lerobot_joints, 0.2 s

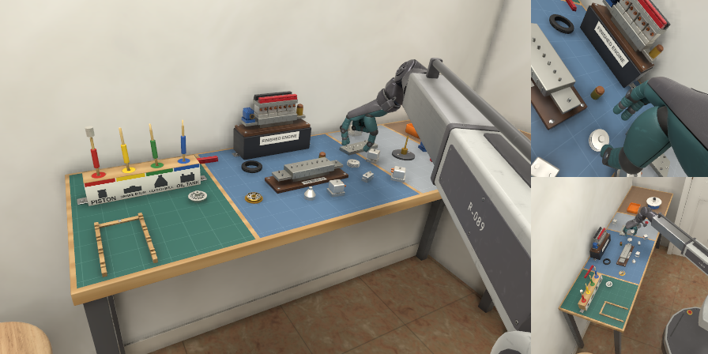R joints 18 92 284 32 -73 -61, 852 -157 70, 0 0 -100, 78 62 0, 47, tips 15 16 122, 24 78 123, 6 79 123, -9 32 78, -18 32 70. Torso joints 522. Base. Camera -29 282 475, 86 -18 -48, -18 -98 4
{"j1.pos": 18.2, "j2.pos": 92.1, "j3.pos": 283.6, "j4.pos": 31.7, "j5.pos": -72.7, "j6.pos": -61.0, "grip.pos": 50, "thumb_x.pos": 14.9, "thumb_y.pos": 16.5, "thumb_z.pos": 121.8, "index_x.pos": 24.0, "index_y.pos": 78.3, "index_z.pos": 122.5, "middle_x.pos": 6.3, "middle_y.pos": 78.5, "middle_z.pos": 123.1, "ring_x.pos": -8.7, "ring_y.pos": 31.8, "ring_z.pos": 78.1, "little_x.pos": -18.4, "little_y.pos": 32.3, "little_z.pos": 70.2, "t1.pos": 522.1, "forward.pos": 0.0, "left.pos": 0.0, "turn_left.pos": 0.0}

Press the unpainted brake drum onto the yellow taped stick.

{"j1.pos": 18.2, "j2.pos": 91.6, "j3.pos": 285.1, "j4.pos": 31.8, "j5.pos": -72.2, "j6.pos": -61.3, "grip.pos": 51, "thumb_x.pos": 14.9, "thumb_y.pos": 16.6, "thumb_z.pos": 121.8, "index_x.pos": 24.0, "index_y.pos": 78.4, "index_z.pos": 122.5, "middle_x.pos": 6.2, "middle_y.pos": 78.2, "middle_z.pos": 122.4, "ring_x.pos": -8.7, "ring_y.pos": 31.7, "ring_z.pos": 77.7, "little_x.pos": -18.1, "little_y.pos": 32.6, "little_z.pos": 70.4, "t1.pos": 522.0, "forward.pos": 0.0, "left.pos": 0.0, "turn_left.pos": 0.0}
